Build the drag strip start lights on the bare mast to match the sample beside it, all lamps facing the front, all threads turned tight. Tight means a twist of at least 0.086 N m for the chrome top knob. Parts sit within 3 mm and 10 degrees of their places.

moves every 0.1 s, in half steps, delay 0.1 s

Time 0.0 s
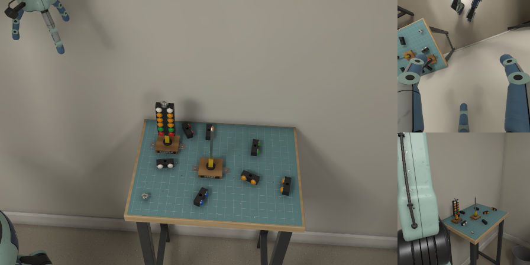C549 R402678489500600499442501582142t500418647i571541647m429541647e361623413

hold
B500499501
B501497503
B502493505
B503490507
B505486510
B506483513
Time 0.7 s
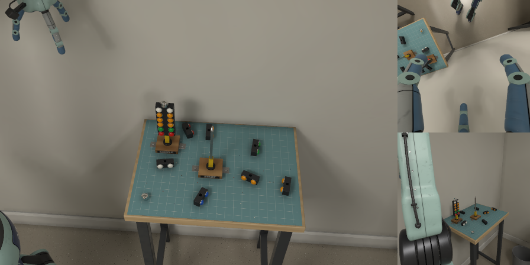C549 R403678488500600499441501581142t500418647i571541647m429541647e364623411

B506480515
B507478517
B508475519
B509472521
B510470523
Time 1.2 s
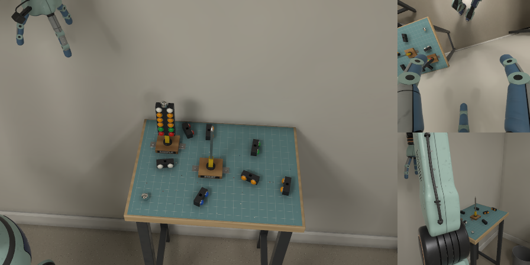C549 R407678484500600499436501577142t500418647i571541647m429541647e374623404

B511468524
B511466526
B512464527
B513463528
B513462529
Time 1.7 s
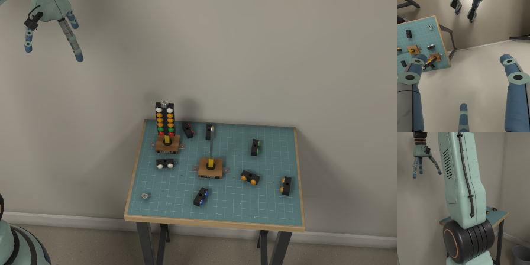C549 R415678478500600499429501570142t500418647i571541647m429541647e390623395

B513462530
B513462529
B513461530
B513462529
B513462529
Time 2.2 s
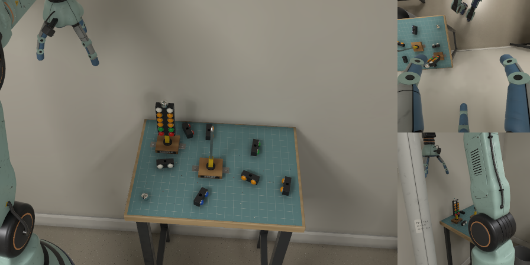C549 R424678472500600500421501562142t500418647i571541647m429541647e408623387

B512463528
B512464528
B511465526
B511467525
B510469524
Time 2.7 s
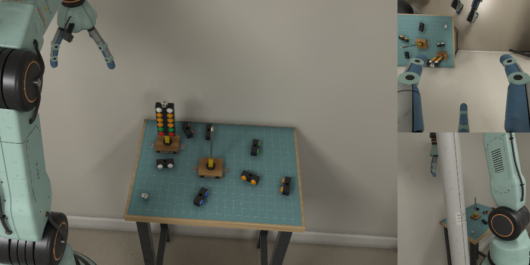C549 R433678468500600500415501553142t500418647i571541647m429541647e426623382

B510471522
B509474520
B508477518
B507479516
B505482513
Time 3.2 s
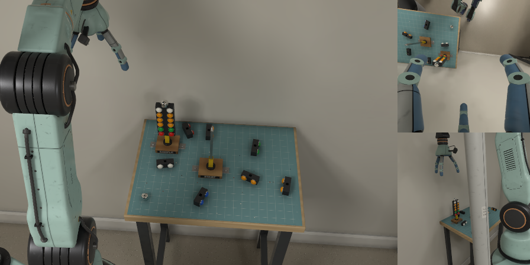C549 R440678465500600500412501547142t500418647i571541647m429541647e439623379

B504485512
B504488509
B503491506
B502495504
hold
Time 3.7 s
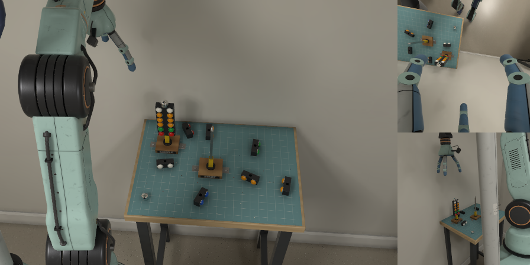C549 R443678464500600500410500543142t500418647i571541647m429541647e444623378

hold
hold
hold
R502500502t500501500i499500500m501500500
R507506505500496500500t500512500i490494500m510494500
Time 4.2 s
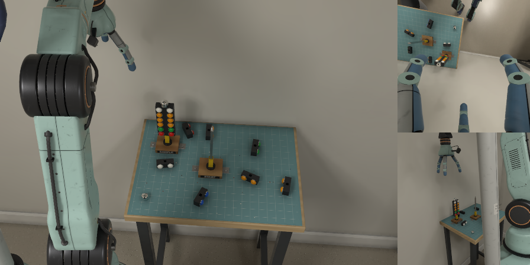C549 R443678464500600500410501543142t500418647i571541647m429541647e444623378

R516514512498490500500
R531520517498482500500t500510499i491495499m509495499
R546522521498472500500t500507499i491495499m509495499
R559524523498466500500t500506500i490494500m510495500
R567526523498464500500t500505500i490494500m510494500
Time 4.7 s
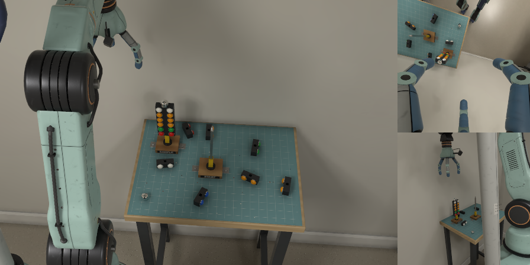C549 R451683468500600498404500527115t500434646i556532646m444532646e446625384

R569530525500466500500t500506500i489494500m511494500
R567534525500468500500t500507500i490494500m510494500
R565538524500468500500t500508500i490494500m510494500
R565542524500468500500t500509500i490494500m510494500
R561544524502470500500t500509500i490494500m510494500
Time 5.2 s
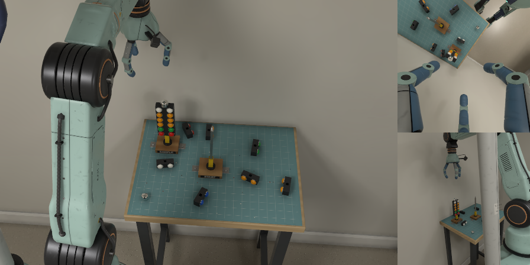C549 R469692475499600497400499495084t500444647i541523647m459524647e451629393

R557550525502472500500t500509500i490494500m510494500
R555556523500472498500t500511500i490494500m510494500
R548558522502472498500t500512500i491495500m509495500
R542562521502474500500t500512500i495498500m504497500
R540566520502476500500t500512500i496498500m504498500
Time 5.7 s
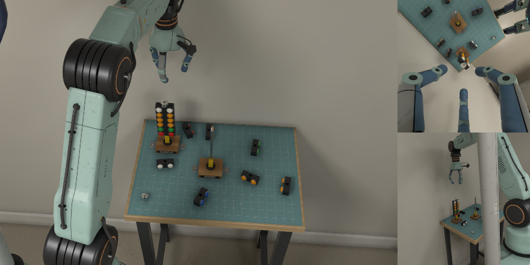C549 R484707481500600497405499468052t500461647i527515647m473516647e457635402

R534568521502476500500t500502500i496497499m504497499
R530570519502478500500t500510497i484490494m517491494
R525574518502478500500t500503499i497498499m503498499
R521574517502480500500t500512496i489494495m511494495
R517576517502480500500t500500502i508505503m492505503
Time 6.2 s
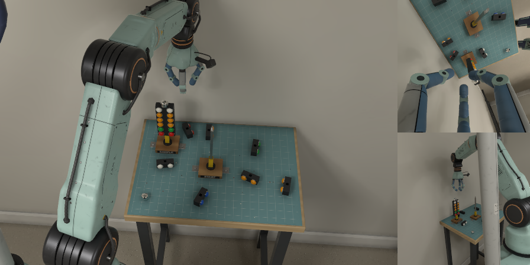C549 R492726486499600498414498449028t500472645i517509644m483510644e462642410

R513578516502482500500
R509578515502482500500
R507578515502482500500m496502501
R504578513502484500500
R502578512504486499500
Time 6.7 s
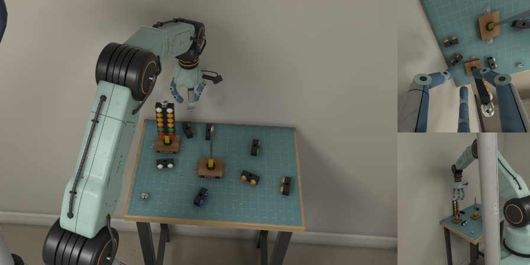C549 R495747491499600498425498434039t500472647i524514646m476514646e466651419

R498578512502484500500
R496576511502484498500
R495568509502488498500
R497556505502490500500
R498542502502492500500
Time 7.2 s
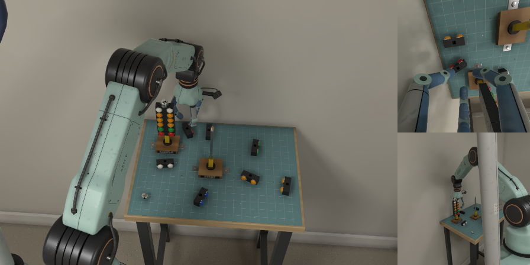C549 R495767494500600499434500425039t500472647i524514647m476514646e468660425

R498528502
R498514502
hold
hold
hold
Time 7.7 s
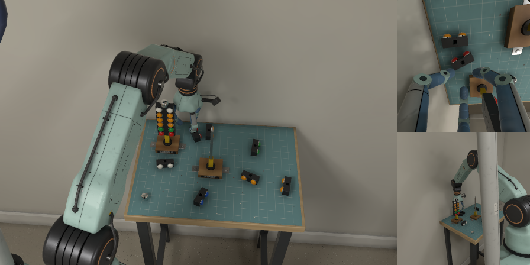C549 R494773494500600500436500423039t500472647i524514647m476514646e468662426

R511504492508500497500
R522508484515500493500
R527516479519500491500
R527524481519502491500
R520536487513502494500
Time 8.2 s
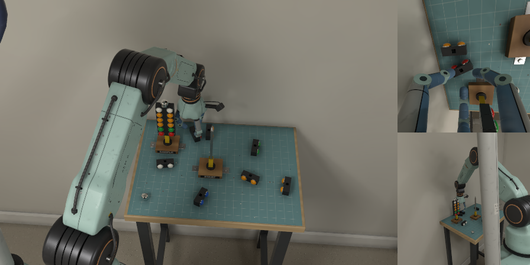C549 R500776491506599513436514424039t500472647i524514647m476514646e470657422

R509542494506500497500
R500542500
R498532500
R500516500
R500506500
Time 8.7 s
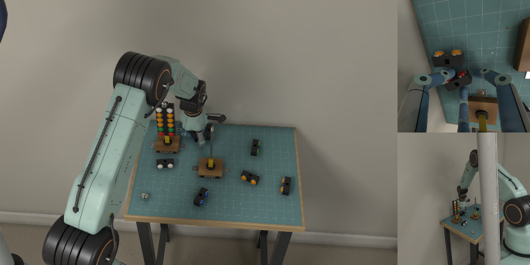C549 R501785490507599515436516425039t500472647i524514647m476514646e471661425

hold
Rt500506500i496498500m504498500
hold
Rt500506500i496498500m504498500
Rt500506500i496497500m504497500
Rt500506500i496497500m504497500
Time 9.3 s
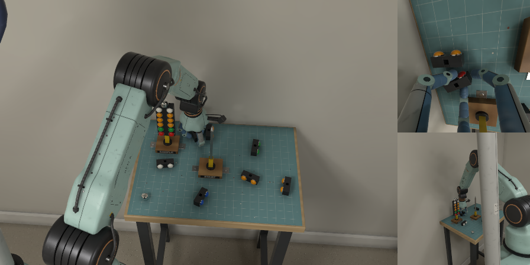C549 R501785490507599515436516425029t500479647i520512647m480512647e471661425

Rt500506500i496497500m504497500
Rt500502499i498499499m501499499
Rt500505497i494497497m505497497
Rt500508496i490494495m510494495
Rt500509496i489493495m512493495
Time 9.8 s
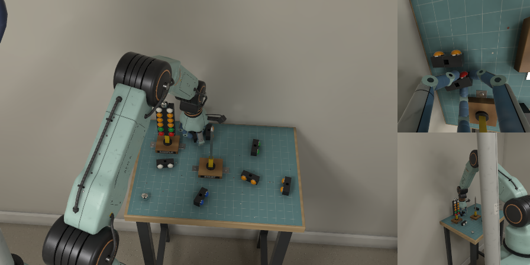C549 R501785490507599515436516425023t500483647i517511647m482510646e471661425

Ri490493495m511494495
hold
hold
R500476498500506500500
R501450496500518502500
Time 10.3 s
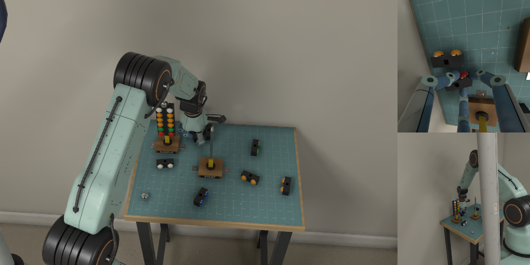C549 R501785490507599515436516425022t500483647i517510646m483510646e471660424

R502424489499544506500
R502404477497570509500
R504396463497586509500
R506396450499596508500
R511398443499598506500
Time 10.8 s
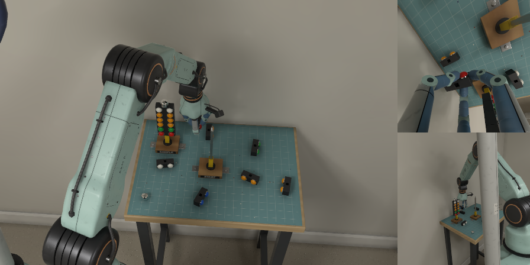C549 R502761484509599510405512472022t500483647i517510646m483510646e466645412

R512402439497596505500
R514404437496596503500
R512408439498594502500
R513414445498594500500
R513430453498588498500
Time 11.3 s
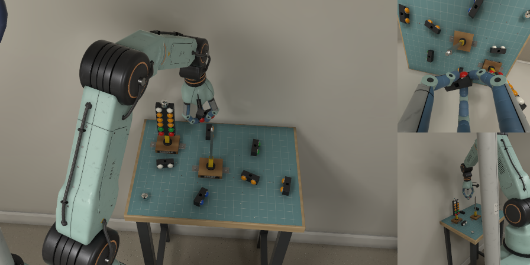C549 R504737469511599502414509550022t500483647i517510646m483510646e462635399

R510460472500566498500
R506486487500544498500
R503498495498524498500
hold
hold
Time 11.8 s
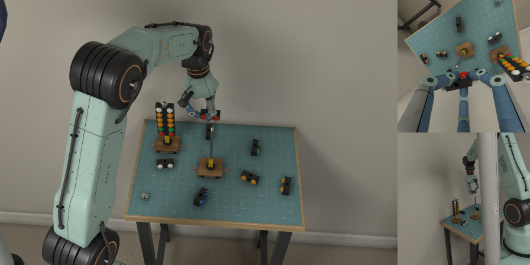C549 R507727462512599495453510588022t500483647i517510646m483510646e461632394

hold
R504510489494494501500
R509522480488490502500
R507528483490490502500
R504530489494494501500
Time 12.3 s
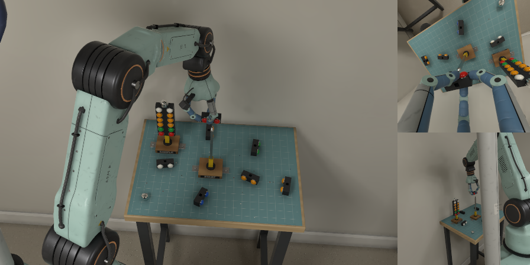C549 R508730459512599490449515585022t500483647i517510646m483510646e462633396

R503528493496498501500
R502526498
R500524500
R498528500
R498540500499500494500
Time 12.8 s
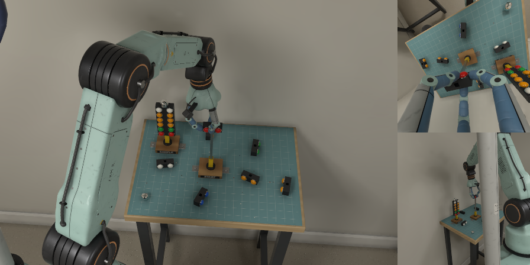C549 R508738458512599488447516583022t500483647i517510646m483510646e463635399

R498552500500500488500
R496552501499500480500
R496548499497500472500
R494546499497500470500
R492552499497500472500
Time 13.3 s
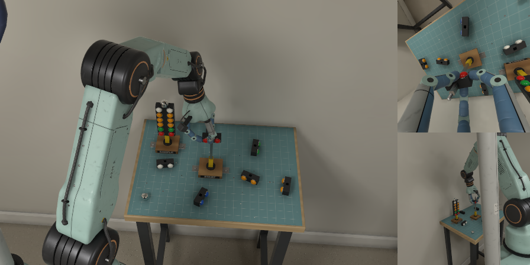C549 R508749458525596487450525583022t500483647i517510646m483510646e462637403

R494562501499500480500i492493496m510494495
R498568498500500490500
R498564498
R498556498500500498500
R498540498t500510495i493495497m509493495
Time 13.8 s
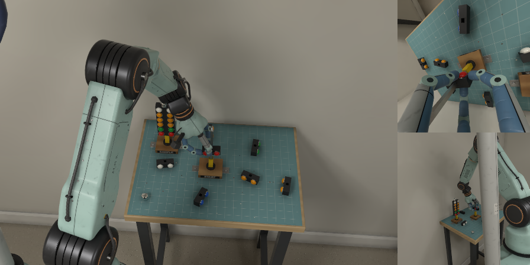C549 R507767458540591486454533583022t500482647i516509645m483510646e463645413

R498524498
R498510498
R499508496i494496498m509494496
hold
hold
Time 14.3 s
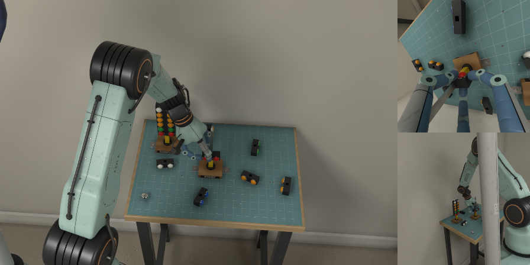C549 R507770458540591486454533582022t500480647i516508644m483509646e463646415

Rt500506498i497498500m504497498
Rt500499500i499500500m501500500
Rt500498500i502501500m498501500
Rt500496500i504502500m497502500
Rt500492499i508505501m494504500
Ri509506502m494504500
